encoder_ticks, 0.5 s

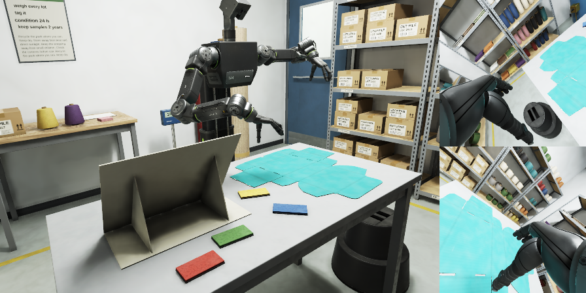R joints 14 37 -17 102 73 -62 -47, 501 -179 963, 18 19 -97, 44 86 25, 81, tips 13 -10 103, 18 89 104, 3 90 105, -11 90 102, -24 88 86. L joints 28 87 -18 139 67 -75 52, 411 301 1163, 0 0 -100, -100 0 0, 81, tips 13 10 103, 18 -89 104, 3 -90 105, -11 -90 102, -24 -88 86. Torso joints 842. Base. Camera 1294 -1045 1281, -76 58 -29, 61 79 -5
2212,2473,1852,3208,2878,1347,1511,81,13,-10,103,18,89,104,3,90,105,-11,90,102,-24,88,86,2371,3038,1841,3626,2815,1194,2640,81,13,10,103,18,-89,104,3,-90,105,-11,-90,102,-24,-88,86,842,0,0,2048

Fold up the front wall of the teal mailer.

2200,2462,1880,3201,2909,1307,1512,81,13,-10,103,18,89,104,3,90,105,-11,90,102,-24,88,86,2371,3037,1841,3626,2814,1194,2640,81,13,10,103,18,-89,104,3,-90,105,-11,-90,102,-24,-88,86,842,0,0,2048
